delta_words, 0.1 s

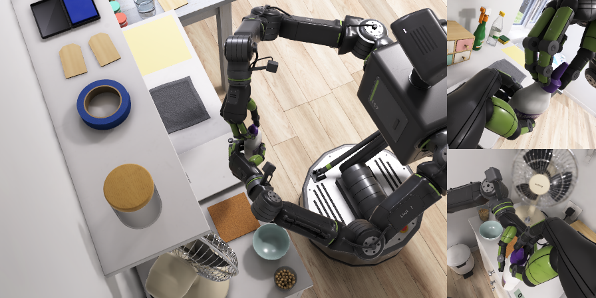R 25 1285 669, 36 91 -22, -49 -1 -87, 22, tips 15 26 124, 24 63 125, 6 64 125, -10 40 60, -21 39 55. L 25 1363 666, 33 42 85, 93 -1 -36, 36, tips 15 -20 125, 21 -71 126, 4 -71 125, -13 -71 121, -28 -67 109. Camera 1568, -4 90 43, 100 4 0

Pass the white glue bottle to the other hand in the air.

R right 0 close 15t501515496i499492498m500493497r500501498l500501498 L right 0 close 15t501490498i499506498m500503499r501501500l500500500
